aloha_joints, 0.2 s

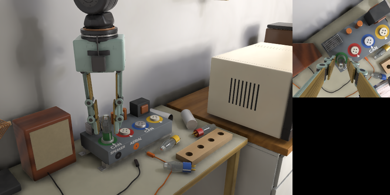R joints -31 61 64 -1 55 73, 888 516 114, 1 -1 -100, -67 -74 0, 42. Torso joints 145. Base. Camera 319 905 469, 67 -64 -38, -69 -72 -1
[-0.544, 1.060, 1.118, -0.010, 0.961, 1.283, 0.24, 0.145, 0.000, 0.000, 0.000]

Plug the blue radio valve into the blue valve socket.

[-0.543, 1.023, 1.108, -0.004, 1.012, 1.265, 0.24, 0.145, 0.000, 0.000, 0.000]
